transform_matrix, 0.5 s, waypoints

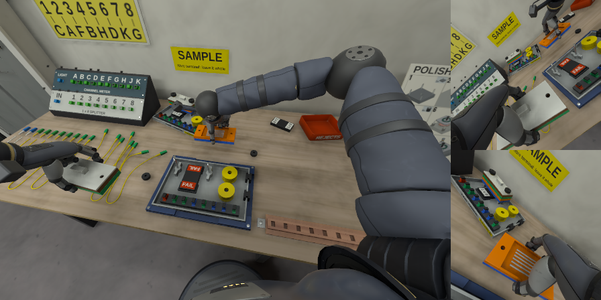R 589 -104 908, 0 0 -100, 91 -42 0, 65, tips 14 6 124, 23 85 126, 6 86 125, -10 43 56, -22 42 51. L 450 280 974, 0 0 -100, -87 50 0, 65, tips 16 -6 125, 24 -86 126, 6 -86 126, -10 -43 56, -22 -42 51. Base. Head -15 48. Camera 126 -20 1332, 65 -17 -74, -26 -97 0
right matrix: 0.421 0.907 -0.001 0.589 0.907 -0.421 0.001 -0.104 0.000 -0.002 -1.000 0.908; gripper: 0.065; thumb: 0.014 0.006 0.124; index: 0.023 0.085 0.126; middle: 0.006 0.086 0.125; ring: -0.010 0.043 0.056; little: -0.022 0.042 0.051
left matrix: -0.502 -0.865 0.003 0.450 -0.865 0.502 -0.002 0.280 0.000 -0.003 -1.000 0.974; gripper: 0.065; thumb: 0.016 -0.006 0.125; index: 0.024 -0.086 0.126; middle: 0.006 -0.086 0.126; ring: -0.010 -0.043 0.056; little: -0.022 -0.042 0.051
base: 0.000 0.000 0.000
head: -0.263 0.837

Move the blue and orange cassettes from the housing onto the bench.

right matrix: 0.423 0.906 0.001 0.610 0.906 -0.423 -0.001 -0.131 0.000 0.002 -1.000 0.820; gripper: 0.050; thumb: 0.016 0.023 0.124; index: 0.023 0.075 0.125; middle: 0.006 0.077 0.124; little: -0.021 0.041 0.051
left matrix: -0.502 -0.865 0.003 0.450 -0.865 0.502 -0.001 0.280 0.000 -0.003 -1.000 0.974; gripper: 0.050; thumb: 0.016 -0.024 0.124; index: 0.023 -0.078 0.125; middle: 0.006 -0.077 0.124; ring: -0.011 -0.042 0.056
